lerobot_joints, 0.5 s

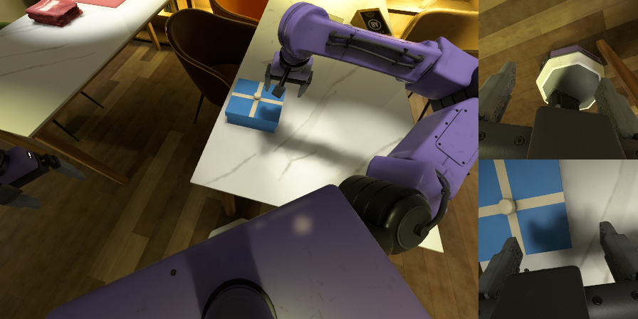R joints 129 73 66 124 -56 -115 124, 459 -326 939, 28 -22 -94, -62 -78 0, 92. L joints 148 80 44 123 -37 -117 98, 399 338 913, 0 0 -100, 33 -94 0, 94. Torso joints 619. Base. Head -23 63. Camera 108 -25 1315, 42 -18 -89, -39 -92 0
{"right_j1.pos": 128.9, "right_j2.pos": 73.0, "right_j3.pos": 66.3, "right_j4.pos": 124.0, "right_j5.pos": -55.8, "right_j6.pos": -115.4, "right_j7.pos": 124.4, "right_grip.pos": 98, "left_j1.pos": 148.2, "left_j2.pos": 80.3, "left_j3.pos": 44.3, "left_j4.pos": 122.9, "left_j5.pos": -36.9, "left_j6.pos": -117.5, "left_j7.pos": 98.4, "left_grip.pos": 100, "t1.pos": 618.9, "forward.pos": 0.0, "left.pos": 0.0, "turn_left.pos": 0.0, "pan.pos": -22.9, "tilt.pos": 63.0}

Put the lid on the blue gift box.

{"done": true}
